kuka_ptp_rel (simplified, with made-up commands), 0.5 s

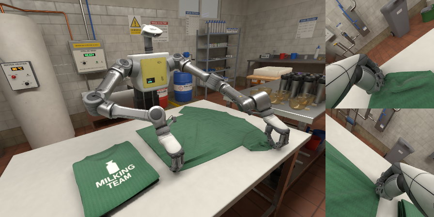R joints 52 50 -65 94 36 -60 64, 745 -244 843, 1 0 -100, 100 1 1, 0, tips 19 49 132, 25 61 136, 6 59 135, -11 53 131. L joints 64 25 -52 41 44 -50 32, 892 243 835, 0 1 -100, -100 -2 0, 0, tips 18 -46 131, 25 -62 134, 7 -61 134, -11 -58 131. Torso joints 715. Base. Camera 1156 -512 1308, -82 44 -37, 50 86 -7

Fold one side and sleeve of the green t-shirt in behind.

R: PTP_REL {A1 -0.10, A2 -0.87, A3 0.06, A4 -1.79, A5 -0.20, A6 1.30, A7 -0.39}
R: GRIP(4.2)
R: SET_thumb({thumb_x -3.1, thumb_y -23.7, thumb_z 8.5})
R: SET_index({index_x 2.7, index_y 14.9, index_z 5.4})
R: SET_middle({middle_x 0.1, middle_y 9.0, middle_z 2.5})
R: SET_ring({ring_x 0.0, ring_y 8.7, ring_z -0.1})
L: PTP_REL {A1 0.07, A2 -0.09, A3 -0.02, A4 -0.22, A5 0.08, A6 0.07, A7 -0.10}
